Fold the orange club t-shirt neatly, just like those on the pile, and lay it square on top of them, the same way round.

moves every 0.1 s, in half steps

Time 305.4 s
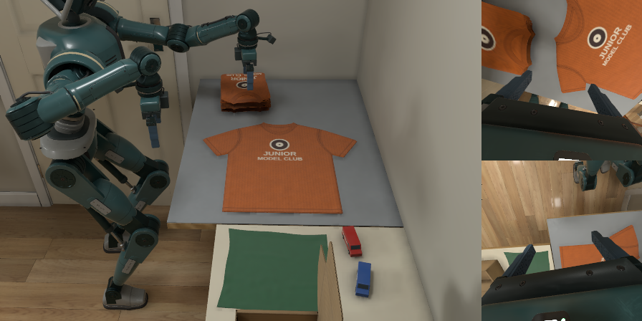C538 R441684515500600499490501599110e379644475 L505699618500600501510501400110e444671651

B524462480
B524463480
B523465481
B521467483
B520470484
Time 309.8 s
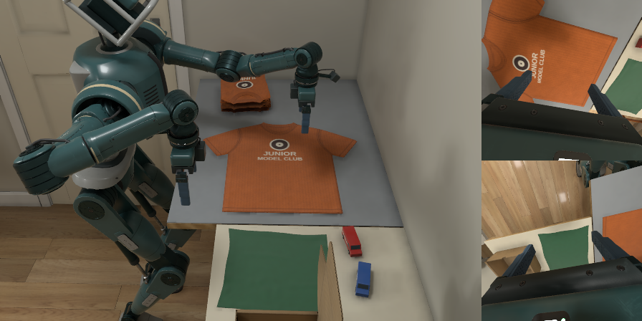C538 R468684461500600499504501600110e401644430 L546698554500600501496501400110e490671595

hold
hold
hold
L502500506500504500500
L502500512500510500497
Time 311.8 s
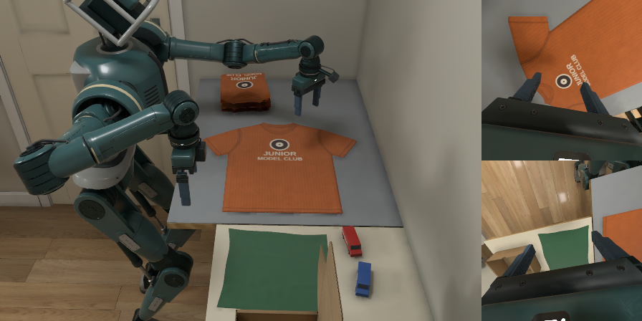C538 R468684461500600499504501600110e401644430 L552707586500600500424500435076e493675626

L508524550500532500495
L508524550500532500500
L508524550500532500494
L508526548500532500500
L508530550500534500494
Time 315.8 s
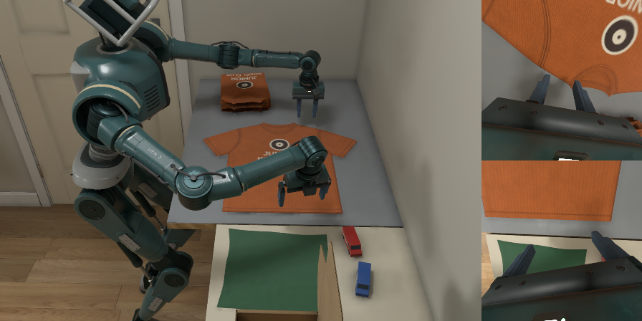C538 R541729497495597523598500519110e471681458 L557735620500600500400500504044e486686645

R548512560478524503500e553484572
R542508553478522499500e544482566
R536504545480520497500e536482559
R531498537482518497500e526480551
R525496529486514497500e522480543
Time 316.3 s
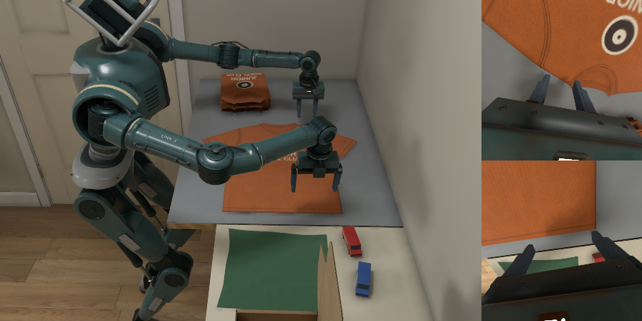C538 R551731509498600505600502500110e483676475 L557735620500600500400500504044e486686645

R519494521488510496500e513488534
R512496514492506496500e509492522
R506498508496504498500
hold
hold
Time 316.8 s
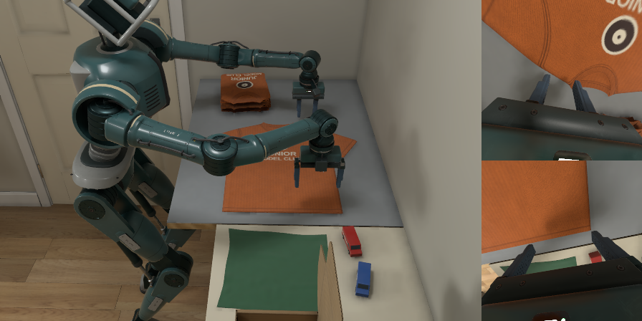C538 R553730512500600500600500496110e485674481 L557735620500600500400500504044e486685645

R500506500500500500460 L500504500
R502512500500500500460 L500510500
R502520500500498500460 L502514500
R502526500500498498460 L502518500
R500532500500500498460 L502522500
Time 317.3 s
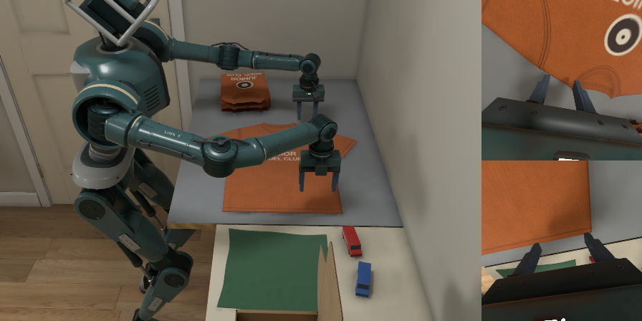C538 R553735512500600500600500497079e485676481 L557738620500600500400500504044e486686644

R502536500500500500462 L500526498
R502538502 L502528498
R502538502 L502528500
R502534502 L500524500
R502528500 L500520500
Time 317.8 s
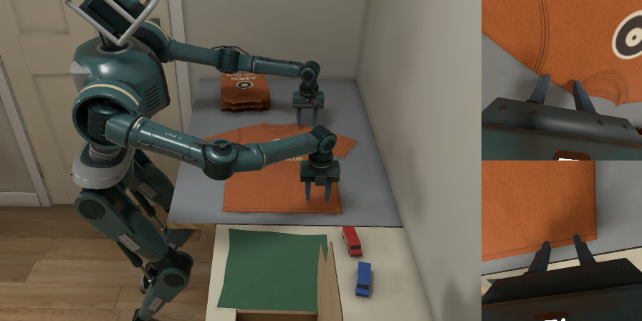C538 R553744512500600500600500497045e485680484 L558745620500600500400500504044e486689642

R502522500 L502516500
R502516500 L502510500
L500506500
L500502500
hold
hold
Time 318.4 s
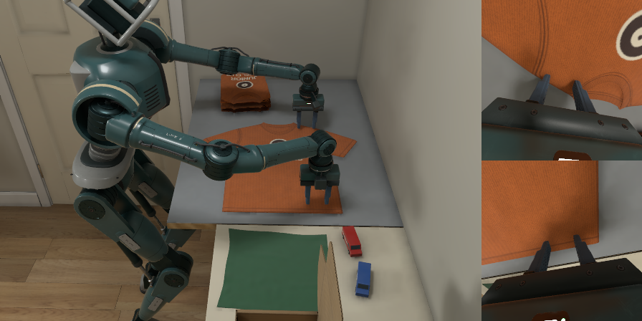C538 R554747512500600500600500497045e485681485 L558747620500600500400500504044e486690642

R500500500 L500500500
R500504500 L500502500
R500506500 L500506500
R500508500 L500508500
R500508500 L500508500
R500508500 L500508500
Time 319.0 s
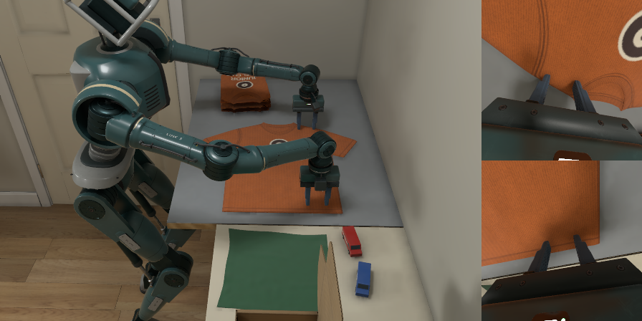C538 R554748512500600500600500497045e485682485 L558749620500600500400500504044e486690641

R500508500 L500508500
R500508500 L500508500
R500508500 L500510500
R500508500 L500510500
R500508500 L500510500
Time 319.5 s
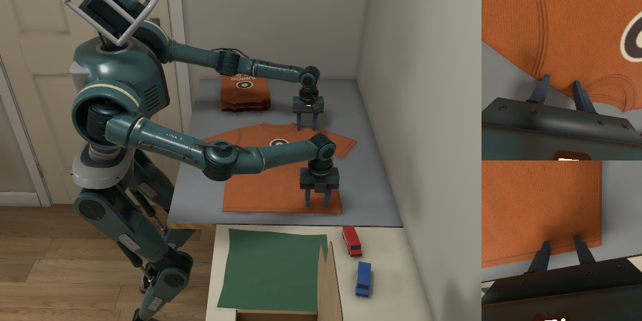C538 R554750512500600500600500497045e485683486 L558750620500600500400500504044e486690640

R500506500
hold
hold
R502502500
R502504500
R502506500
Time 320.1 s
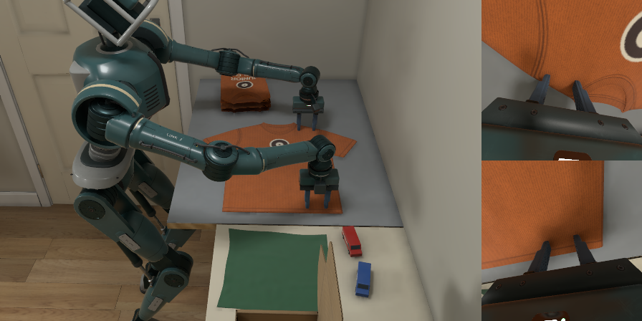C538 R553751512500600500600500497045e485683486 L558750620500600500400500504045e486690640

R502508500
R502510500
hold
R500510500500500500497
R502510500500500500490
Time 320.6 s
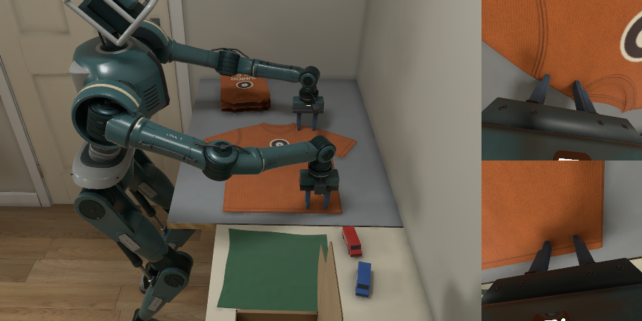C538 R553752512500600500600500497039e485683487 L558750620500600500400500504044e486690640

R502510500500500500497 L500510500500500500496
R502508500500500498505
hold
R500510500
R500510500500500500496 L500510500500500500496
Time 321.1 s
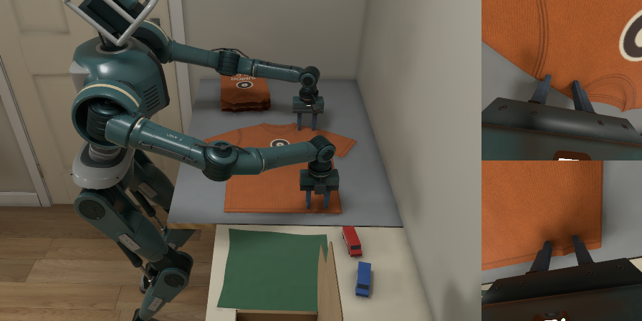C538 R554752512501600500600499497041e485683487 L558750620500600500400500504037e486690640

hold
hold
hold
R500510500498502500496 L500510500500500500496
hold
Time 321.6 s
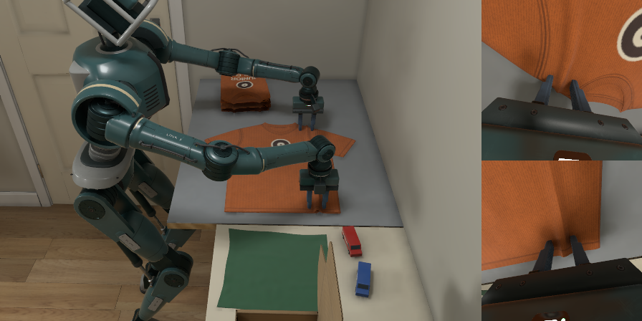C538 R554752512500600499600500496033e485683487 L558750620500600500400500504033e486690640

R500508500500500500496 L500510502500500500496
hold
R502510498500500500496 L500510502500500500496
hold
R502510498500500500496 L500510502500500500496
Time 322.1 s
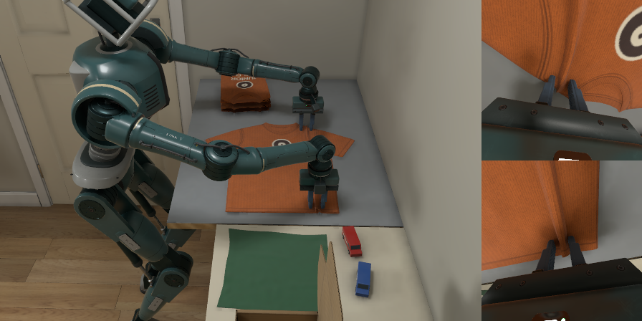C538 R554752512500600500600500497022e485683487 L558750620500600500400500504023e486690640

hold
R500510500500500500496 L500510502500500502496
hold
R500508498500500500496 L502510502500500500495
R500510498
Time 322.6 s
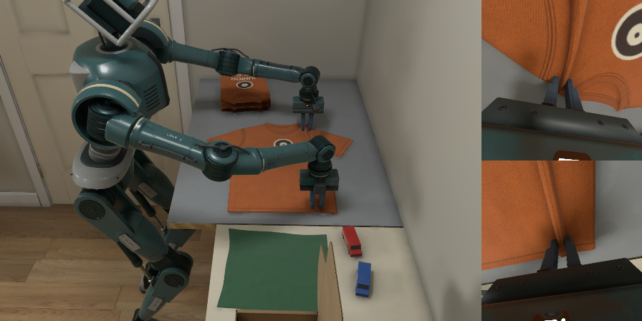C538 R554752512501600500600499497015e485683487 L558750620500600500400500504014e486690640

R500510498500500500495 L500510502500500500496
hold
R502510500498500500497 L500510502500500500497
hold
R500510498500502502497 L500512502502500502497
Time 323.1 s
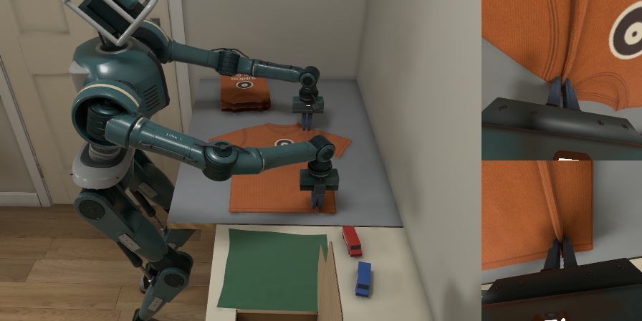C538 R554752512501600500600499497005e485683487 L558750620500600500400500504004e486690640

hold
R500510498500500500500
L500510502500498500500
hold
R500510498500500502490 L500510502500500500500
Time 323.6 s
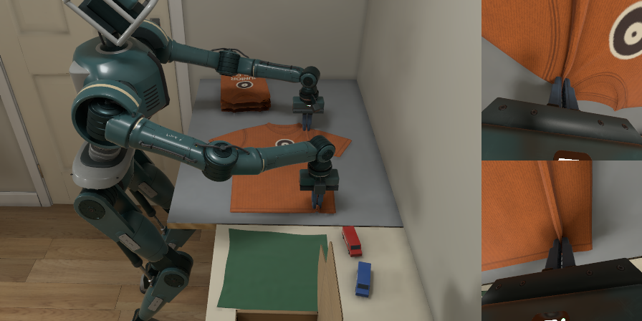C538 R554752512501600500600499497004e484683486 L558750620500600500400500504004e486690640

hold
hold
R500510498498500500500
hold
hold
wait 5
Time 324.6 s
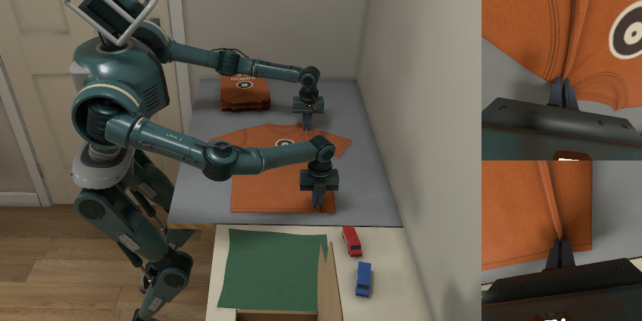C538 R554752512501600500600499497004e485683487 L558750620500600500400500504004e486690640

R500504498 L498504502
R498494498 L498496502
R498480498500502500500 L498482502500500498500
R498468498500502498500 L498468502
R498456498500502496500 L498456502500500496500
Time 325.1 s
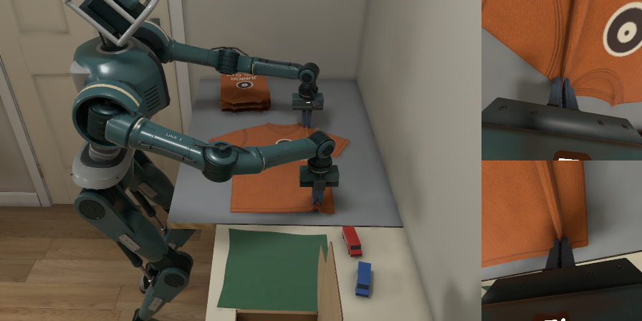C538 R553747512502600500600498496004e484682484 L557745620501600500400501504004e485690643

R498452498500500494500 L500452502500500494500
R500448498500500490500 L502448502500500490500
R498450500500500488500 L502448502500500486500
R498450500500500486500 L500448500499500484500
R500448500499500482500 L500448500499500482500
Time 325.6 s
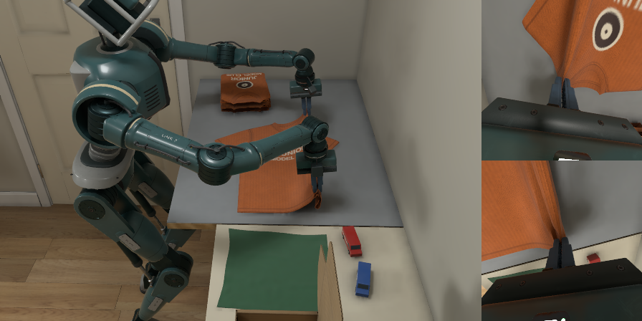C538 R554733512513599499599487496003e482677475 L558731620513599500401513504004e483688650

R500448498499500480500 L502448500497500480500
R500450500499500482500 L502448500497500480500
R502450500499500482500 L502448500499500482500
R502450500499500482500 L502448502499500482500
R502450500499500482500 L502450502499500482500
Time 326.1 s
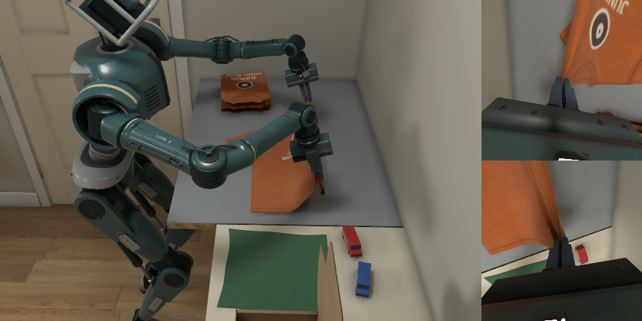C538 R554719512530596499595470496003e479672467 L558718620530595498405530504004e480686657

R502448500499500480500 L502448500499500482500
R502448500499500480500 L504446500499500480500
R502448498499500480500 L504448500499500480500
R502448498499500482500 L502450500499498480500
R502450500499500482500 L502448500499500480500
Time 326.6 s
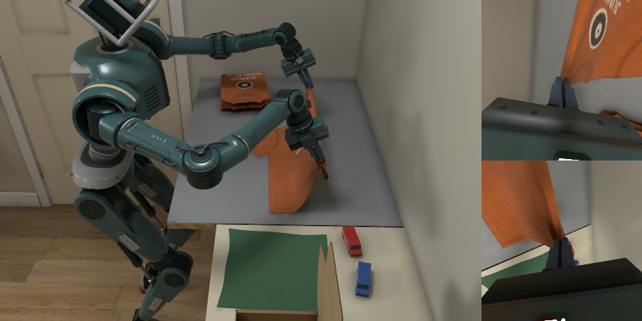C538 R555705512546589498589454496003e477668462 L559704620546589498411546503004e478684662

R504450500499500480500 L504448500499500482500
R504450500499500480500 L504448502499500482500
R504450500499500482500 L504450500499500482500
R504448500499500482500 L504448500499500482500
R504448500499500484500 L506448500499500482500
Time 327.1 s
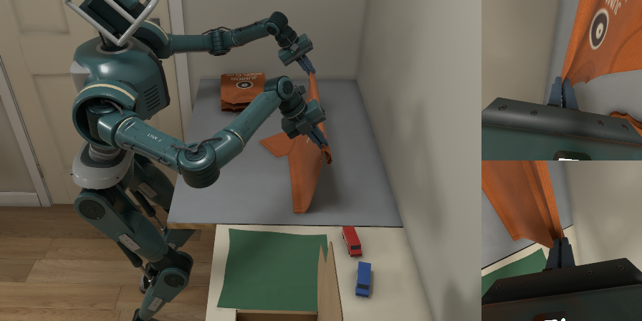C538 R556692512560580498580440497003e475664459 L560690620560580497420560503004e476681665

R504448500499500484500 L506448500499500484500e498482510
R504448500499500484500 L504448502499500484500
R504448500499500484500 L504448502499500484500
R506448500499500484500 L506448500499500484500
R506448500499500484500 L508448500500500486500
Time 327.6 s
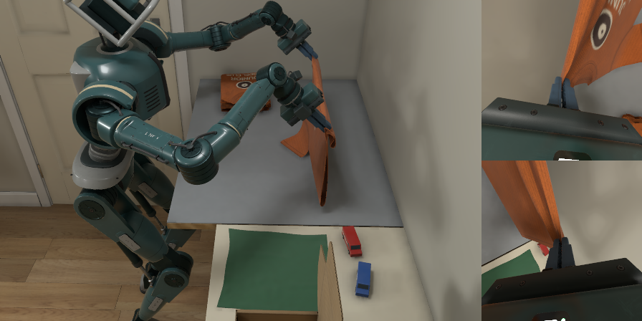C538 R557678512571570497570429497003e474661457 L561676620571570497430571503004e476677667

R506450498500500486500 L506448500500500486500
R506448498500500486500 L506448500500498486500
R506448500500500486500 L506448500500498486500
R508448500500500486500 L508448500500500486500
R508448500500500486500 L508448500500500486500
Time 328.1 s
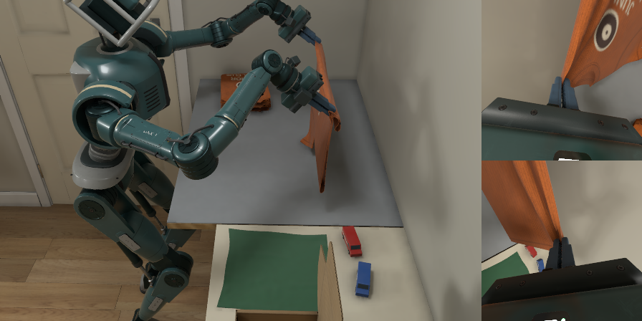C538 R559664511579561497561421497003e473657457 L563662620579561497439579502004e478674666

R508448500500500486500 L508450500500500486500
R506456500500500488500 L508454500500500488500
R506462500500500490500 L506462500500500490500
R506472500 L504472500500500492500
R504480500500502496500 L504480500
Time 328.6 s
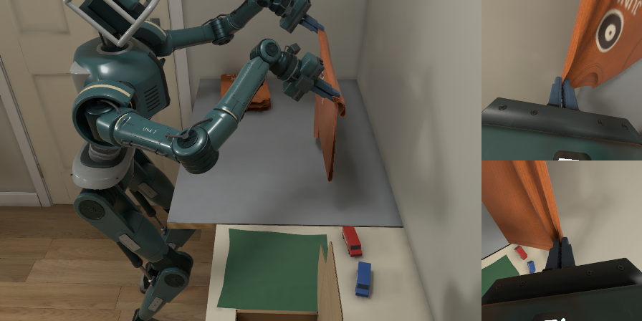C538 R561654511584554497554416497003e474654458 L565652620584554497446584502004e479670665

R502488500 L502488502
R500496500500500498500
hold
L500500500
hold
hold
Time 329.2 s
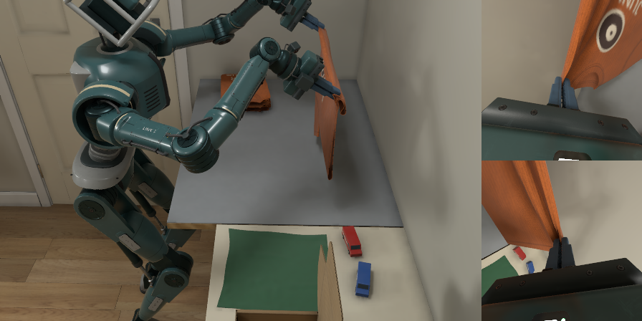C538 R561653511584553497553415497003e474653458 L565651620584554497446584502004e479670665

hold
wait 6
R502498500 L502500500 B499500500
R504498500 L506500500 B498500500
R508500500 L508500500 B496500500
R510500500 L510500500 B494500500
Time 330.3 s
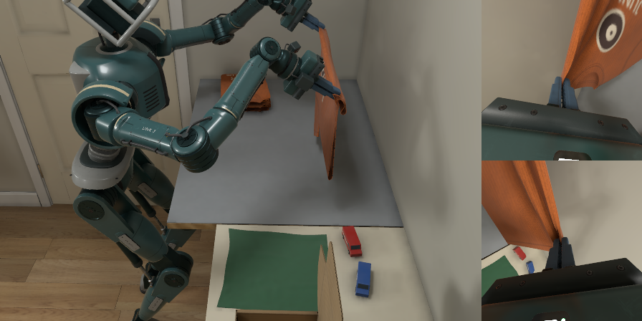C538 R561653511584553497553415497003e473653459 L565652620584554497446584502004e479669664

R514500500 L514500500 B493500500
R516498499 L516498499 B492500500
R522500499 L522498499 B490500500
R524498499 L524498499 B488500500
R524498499 L524498499 B487500500
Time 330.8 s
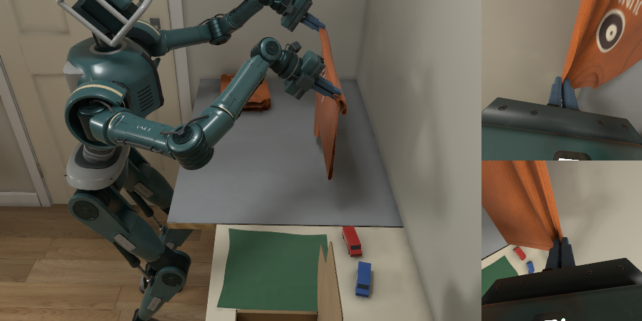C538 R561653512584554497554416497003e470653461 L566651620584554497446584502004e476669662

R528498499 L526500499 B486500500
R530500499 L530500499 B485500500
R532498499 L532500499 B484500500
R532496499 L532498499 B484500500
R532498499 L532500499 B484500500
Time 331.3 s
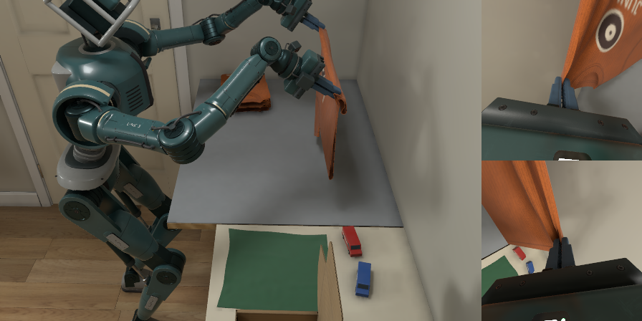C538 R561653511584554497554416497003e465652466 L565651620584554497446584502004e471667657

R534500499 L534500499 B483500500
R534498499 L534500499 B483500500
R532498499500500498500 L532498499 B483500500
R532498499 L532498499 B484500500
R534500499 L534500499 B484500500
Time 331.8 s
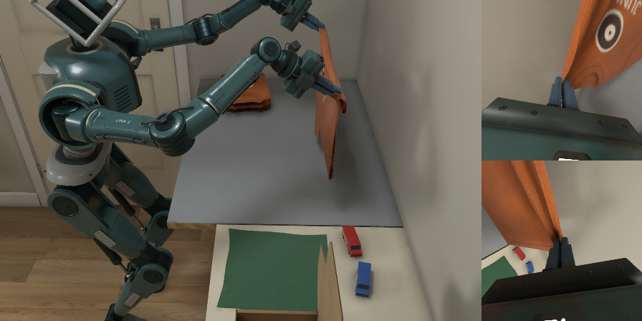C538 R561653512584553497553415497003e459652472 L565651620584554497446584502004e465664652

R532498499 L532500499 B485500500
R528498499 L528500499 B485500500
R526498499 L526500499 B486500500
R524498499 L524500499 B487500500
R524498499 L524498499 B489500500
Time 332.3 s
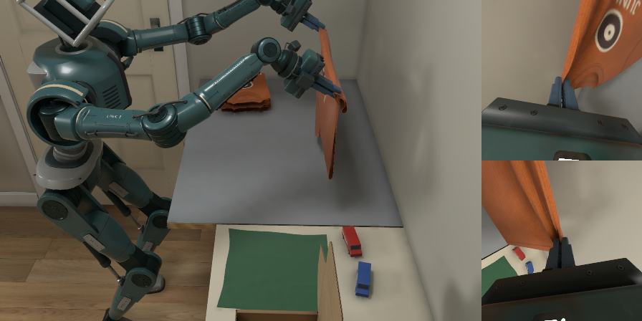C538 R561653511584554497553416497003e454650479 L565651620584554497446584502004e460661646

R520498499 L520500499 B490500500
R518498499 L516500499 B492500500
R514498500 L512500500 B493500500
R510498500 L510498500 B495500500
R506500500 L508500500 B496500500
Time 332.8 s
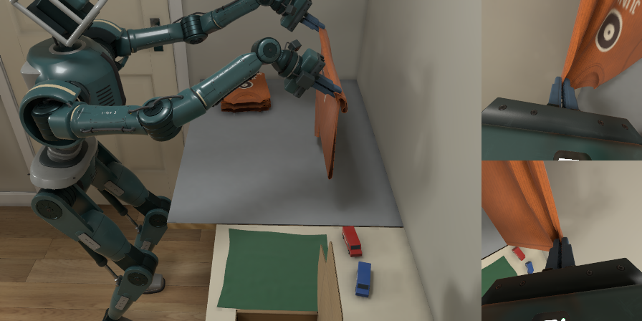C538 R561653511584554497554416497003e451649484 L565652620584554497446584502004e457659642

R504500500
hold
hold
hold
hold
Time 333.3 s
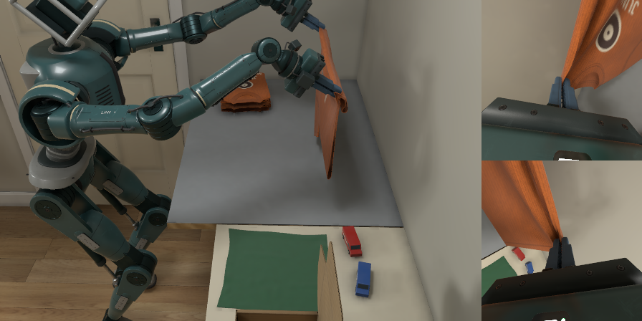C538 R561653512584553497553416497003e451649485 L565651620584554497446584502004e456659642

hold
L500500500
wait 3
R500506500 L498506500
R498514498500500502500 L498514498500500502500
R494524498 L496524500
R490528496500500504500 L492528498500500504500
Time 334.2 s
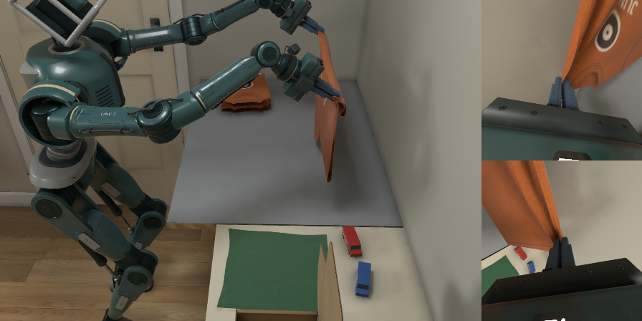C538 R560657511584555497554416497003e451651483 L565655620584555497445584502004e456660643

R484532499498500504500 L484530501
R480534499500500504500 L480532501500500504500
R472534501500500504500 L472532503500500504500
R466532499500500504500 L466530501500500504500
R462530501500500506500 L462528501500500504500
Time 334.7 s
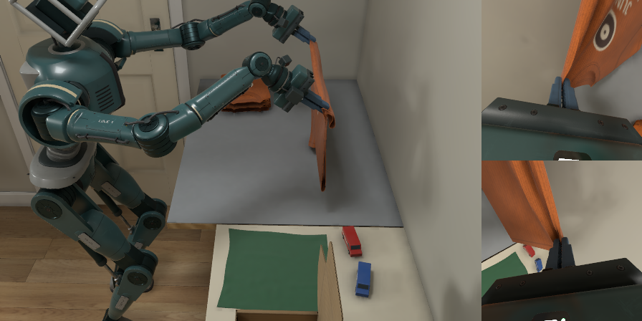C538 R553665511582558497557418498003e449655476 L558663620582558497442582502004e454668649

R462530501500500506500 L462528501500500504500
R464530501 L464528501500500506500
R466532499500500504500 L466530503500500506500
R468530499500500506500 L466530501
R466532501500500506500 L466530501500500504500
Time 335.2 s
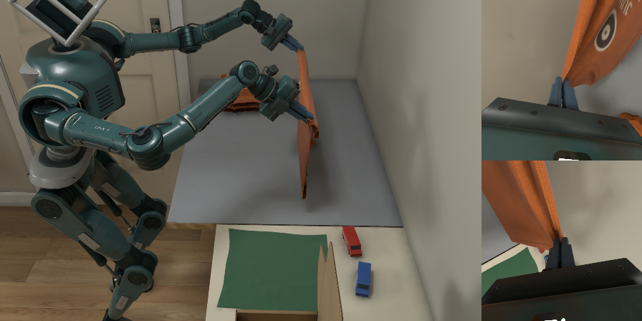C538 R544673512579561497561421497003e445659469 L548671620579561497439580502004e450674656

R466530501500500504500 L466530503500500506500
R466530499500500504500 L468530501500500506500
R468532499500500506500 L466532501500500506500
R468532501500500506500 L468532501
R468532501500500506500 L468530501500500504500
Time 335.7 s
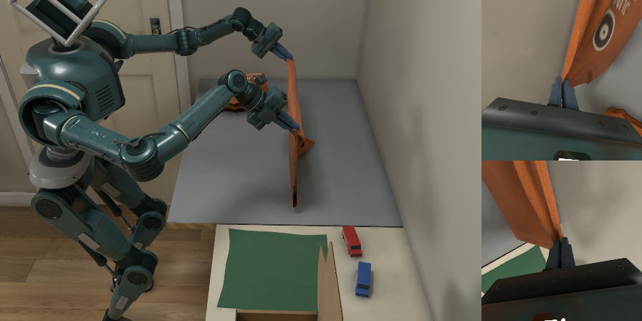C538 R535681512576564497564423497003e442663463 L540679621577564497436577502004e445679662

R466532501 L466530501500500506500
R466532499500500504500 L466530501500500506500
R468532499500500506500 L468530503500500506500
R468532501500500506500 L468532503
R468532501498500506500 L468532501500500506500
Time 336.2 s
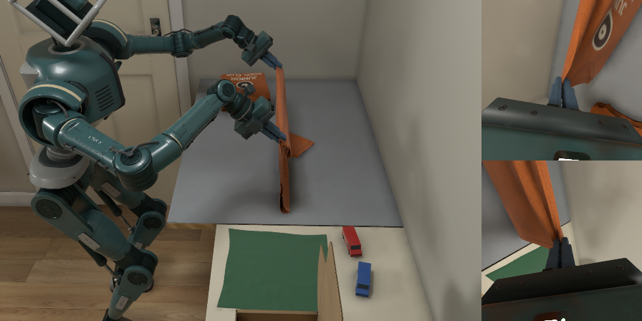C538 R527689512574568497567426497003e439666459 L531687621574568497432574502004e441684667

R468532501498500506500 L468532501500500506500
R468532501500500506500 L468530501500500506500
R468532499500500506500 L468532503
R468530499500500504500 L468530501500500504500
R466532501500500504500 L466532501500500506500
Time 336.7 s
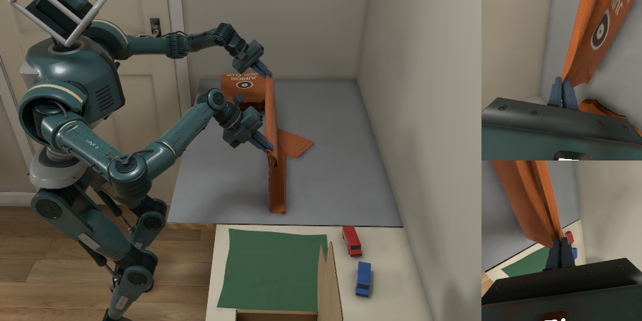C538 R518697513571571497571429497003e435670455 L522696621571571497429571502004e435687671

R468532501500500504500 L466532501500500506500
R468532501500500506500 L468532501500500504500
R468532501 L468530501500500504500
R468532499500500504500 L468532503
R466534499500500504500 L468532503500500504500
